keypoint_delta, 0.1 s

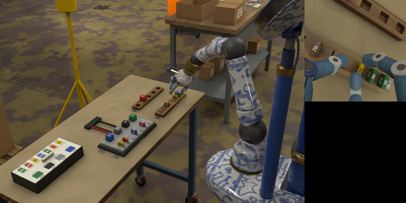R 77 942 1729, -48 83 28, 51 1 86, 24, tips 0 -20 146, 17 10 147, -17 11 146. Base. Camera 1023, -2 50 86, 100 3 0

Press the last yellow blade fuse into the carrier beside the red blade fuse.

R514510521498501497502500505t500500500i499499499m500500500
